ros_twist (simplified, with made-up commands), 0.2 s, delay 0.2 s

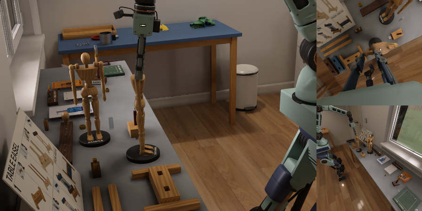R 562 -159 328, 14 -2 -99, -22 -98 -1, 36. Base. Camera 758 1118 723, -18 -91 -37, -98 21 -5

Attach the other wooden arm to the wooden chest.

twist: {linear: {x: 0.000, y: 0.000, z: -0.024}, angular: {x: 0.00, y: 0.00, z: 0.00}}
gripper: {position: 0.028}
cmd_vel: {linear: {x: 0.000, y: 0.000}, angular: {z: 0.00}}
